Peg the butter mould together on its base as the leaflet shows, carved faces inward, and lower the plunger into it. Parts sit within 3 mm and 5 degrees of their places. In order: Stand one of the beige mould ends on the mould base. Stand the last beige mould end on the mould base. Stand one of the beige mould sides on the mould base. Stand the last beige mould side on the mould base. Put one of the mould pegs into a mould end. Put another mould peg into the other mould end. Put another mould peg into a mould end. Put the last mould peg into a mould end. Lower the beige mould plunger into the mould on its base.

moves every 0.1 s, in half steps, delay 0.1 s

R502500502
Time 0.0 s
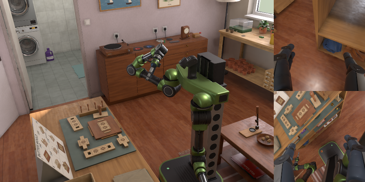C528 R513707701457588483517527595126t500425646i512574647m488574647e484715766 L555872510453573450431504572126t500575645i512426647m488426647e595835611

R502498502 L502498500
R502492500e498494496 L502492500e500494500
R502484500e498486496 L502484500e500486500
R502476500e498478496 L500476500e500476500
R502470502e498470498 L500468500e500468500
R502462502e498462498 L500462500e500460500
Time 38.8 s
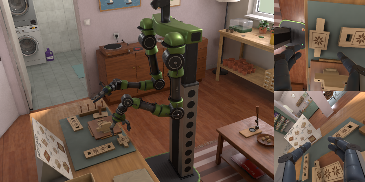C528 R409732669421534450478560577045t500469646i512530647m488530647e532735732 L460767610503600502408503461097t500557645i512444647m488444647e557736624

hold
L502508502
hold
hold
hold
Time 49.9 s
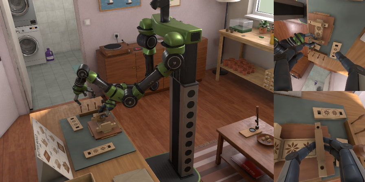C528 R419765663433574494463473589012t500486644i512515646m488515646e519736731 L405709628517591537415533458087t500552646i512449647m488449647e479705619

R502510500
R504506498498500500500
R504502498496500498500
R502500504487500493500
R497500510477500490500
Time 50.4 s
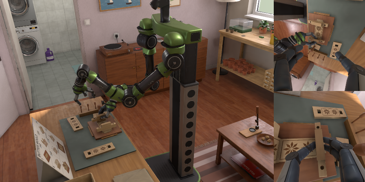C528 R420767663432573495464473589012t500486644i512515646m488515646e520736732 L405709628517591537415533458087t500552646i512449647m488449647e479705619

R495500516471500487500
R495502516469500487500
R495502514475500490500
R497502510481500494500
hold
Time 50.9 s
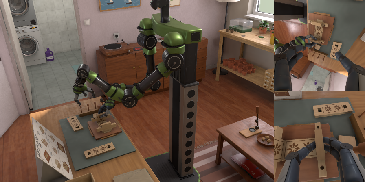C528 R419767666439576480462494592012t500486644i512515646m488515646e523736732 L405709628517591537415533458087t500552646i512449647m488449647e479705619

R500500502
hold
hold
R502500500t500519491i500482492m500482492 L506498481500498502500t500496500i500504500m500503500
Rt500507498i500494498m500494498 L508498461498492504500t500488500i500511500m500511500
Rt500499500i500501500m500501500 L510498439498488504500i500511500m500511500
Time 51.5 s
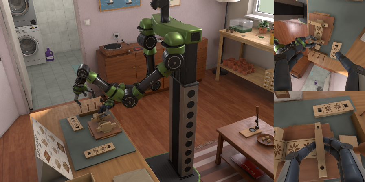C528 R418768666439576478462497593012t500486644i512515646m488515646e523736732 L405709627516591537415532458086t500552646i512449647m488449647e479705618

R502494500t500498500i500502500m500502500 L513498426498486504500t500488500i500512500m500511500
R502476500t500497500i500503500m500503500 L517498418500484504500t500488500i500512500m500512500
R502454496500500498500t500496500i500504500m500504500 L518498414500482504500t500489500i500512500m500512500
R506434477501500494500t500487500i500512500m500512500 L518498414500482504500t500496499i500503499m500503499
R512426453505500489500t500479501i500519500m500519500 L520498414498482502500t500487497i500511498m500510498
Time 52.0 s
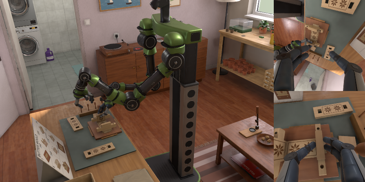C528 R418764666440577478462497593019t500482645i512519647m488518646e522736732 L407709612509592538419530449051t500534646i512466647m488466647e482707611

R519430422508498481500t500474501i500525500m500525500 L520498414498482502500t500497500i500502500m500502500
R522442395510498475500t500472500i500528500m500527500 L522498412498482502500t500488497i500510498m500510498
R525460379511498471500t500478500i500522500m500522500 L522498414500482500500t500504501i500499501m500500501
R526474371513498469500 L524498413500482500500t500504501
R528484369513498469500 L526498415500482500500
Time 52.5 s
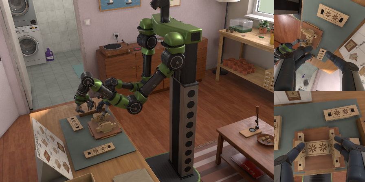C528 R422752649451585482461497592085t500449646i512550647m488550647e507736723 L411709593503592539427528438032t500523644i512475645m488474645e485708602

R528492367513498467500 L528498415500482500500
R528500369511498467500 L528498417500482500500
R528508369511498467500 L528498417500482498500
R528518371511498469500 L530500417500482498500
R526526373511496469500 L531500419500482498500
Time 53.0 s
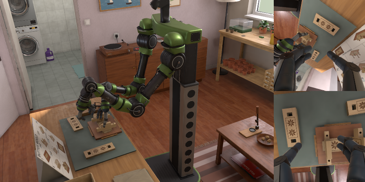C528 R427751621473596491459498591096t500443646i512556647m488556647e490730701 L416709575498592539436529429041t500530645i512472647m488472647e488708594

R527538377509498471500 L531500421500484498500
R526550385509498471500 L529498427500484496500
R521564404508498475500 L530498433502486496500
R515574426504498482500 L527498441502486496500
R510578457501500490500 L523498450502488498500
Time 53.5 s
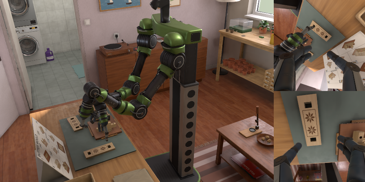C528 R433760594495600499458499591096t500443646i512556647m488556647e479716680 L422709557495592539446531422041t500530645i512472647m488472647e491706586

R505574484 L520498460500490498500
R502552500 L516496474
hold
hold
L502498502
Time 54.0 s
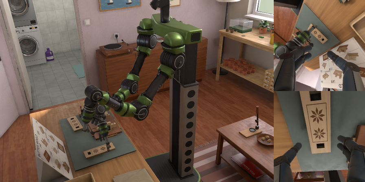C528 R434774589500600500457500591096t500443646i512556647m488556647e477712675 L426709549494591540451532419041t500530645i512472647m488472647e493705581

hold
hold
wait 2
R501498506 L501496506
hold
L501498506
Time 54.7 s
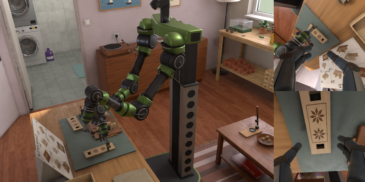C528 R434774589500600500457500591096t500443646i512556647m488556647e477712676 L426709549494592540451532419041t500530645i512472647m488472647e493705581

hold
hold
hold
R502518502500498500500t500503500i500497500m500497500
R502538502t500504500i500496500m500496500
R502544502t500504500i500496500m500496500
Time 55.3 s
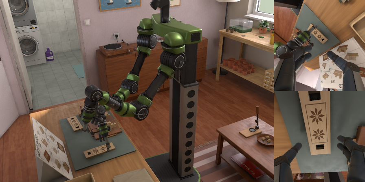C528 R434776589500600500457500590094t500444646i512555647m488555647e477712676 L426709549494592540451532419041t500530645i512472647m488472647e493705582

R502534502t500504500i500496500m500496500
Rt500504500i500496500m500496500
R502506504t500504500i500496500m500496500
Rt500504500i500496500m500495500
Rt500504500i500495500m500495500
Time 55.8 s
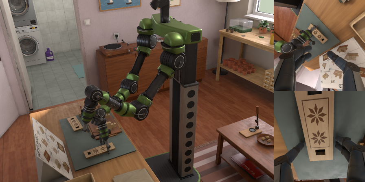C528 R434781589500600500457500590083t500450646i512550647m488550647e476711675 L426709549494592540451532419041t500530645i512472647m488472647e493705582

Rt500504500i500495500m500495500
Rt500505500i500495500m500495500
Rt500505500i500495500m500495500
Rt500505500i500495500m500495500
Rt500505500i500495500m500495500
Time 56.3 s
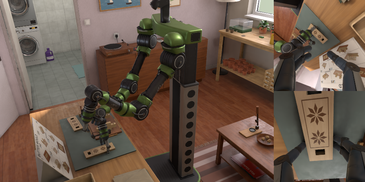C528 R434781589500600500457500590071t500456646i512544647m488544647e476711675 L426709549494592540451532419041t500530645i512472647m488472647e493705582

Rt500505500i500495500m500495500
Rt500500499i500495500m500495500
Rt500506499
Rt500518497i500486499m500486499
R502496502t500530493i500478497m500478497
R502478502t500531492i500475496m500475496
R500454502t500532492i500473495m500473495
R499422508500498502500t500531492
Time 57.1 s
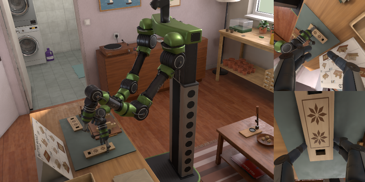C528 R434781589500600500457499590064t500461645i512542647m488542647e477711675 L426709549494592540451532419041t500530645i512472647m488472647e493705582

R495402516501494508500
R491398531504484518500
R484408548506476526500
R481424556509470531500
R477440560511468533500
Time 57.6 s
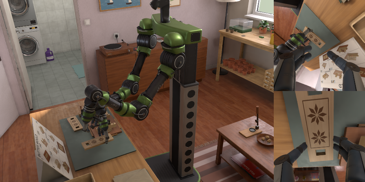C528 R432763593491600501450495587064t500461645i512541647m488541646e479715678 L426709549494592540451532419041t500530645i512472647m488472647e493705582

R477450560511468533500
R478458562511468533500
R478462562509468533500
R480466562509468535500
R480466562509468535500
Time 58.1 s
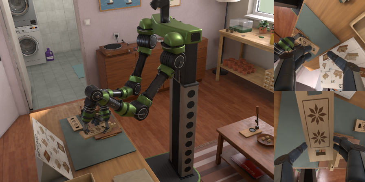C528 R427752606467594503435475572064t500461645i512541647m488541646e483720684 L426709549494592540451532419041t500530645i512472647m488472647e493705582

R480468562511468533500 L501498508
R478472564511468533500 L493500533498506502500
R478474564511468533500 L486502566498512504500
R478476564509468533500 L479504598496518504500
R478478562509468533500 L475504617496522504500
